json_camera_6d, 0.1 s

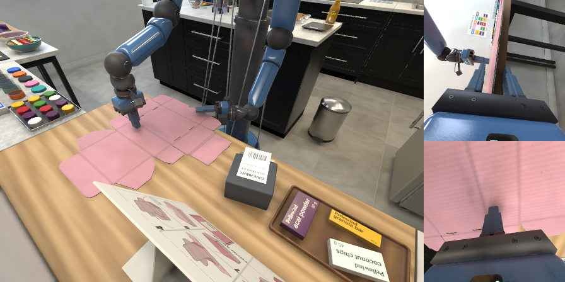R -285 -64 752, -2 74 68, -61 53 -59, 0. L -55 -111 848, -99 6 -9, -2 74 68, 40. Base. Camera 1293, 2 -74 -68
{"right": {"position": [-0.285, -0.064, 0.752], "rotation": [0.789, 0.425, -0.443, -0.614, 0.528, -0.587], "gripper": 0.000}, "left": {"position": [-0.055, -0.111, 0.848], "rotation": [-0.103, -0.675, 0.731, -0.016, 0.736, 0.677], "gripper": 0.040}, "base": [0.000, 0.000, 0.000]}

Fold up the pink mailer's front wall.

{"right": {"position": [-0.285, -0.062, 0.754], "rotation": [0.791, 0.421, -0.445, -0.612, 0.527, -0.590], "gripper": 0.000}, "left": {"position": [-0.056, -0.109, 0.844], "rotation": [-0.104, -0.674, 0.732, -0.015, 0.737, 0.676], "gripper": 0.040}, "base": [0.000, 0.000, 0.000]}
